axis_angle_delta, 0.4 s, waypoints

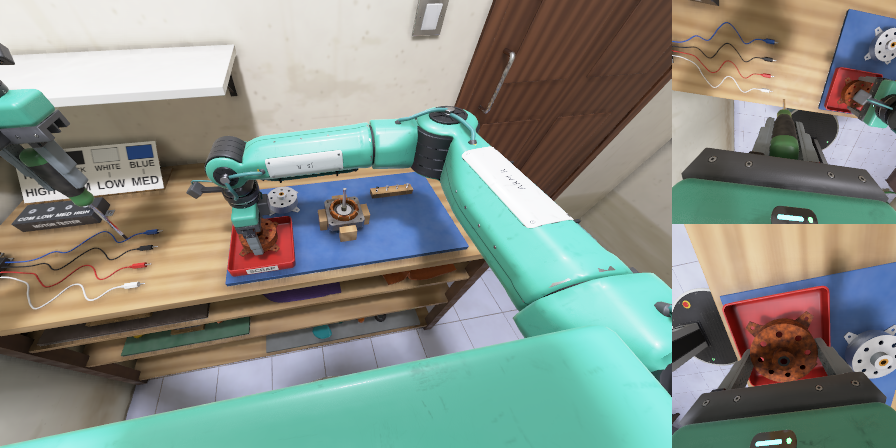R 524 110 73, 0 0 -100, 100 1 0, 87. L 493 349 301, 0 0 -100, -2 -100 0, 29. Base. Head -10 50. Camera 131 -11 548, 63 -11 -77, -17 -98 0

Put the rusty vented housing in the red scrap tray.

right position: 0.0 0.0 -2.8; rotation: -0.83 0.32 0.46 0.4; gripper: 7.0
left position: 0.0 0.0 0.0; gripper: 0.0
base: 0.0 0.0 0.0
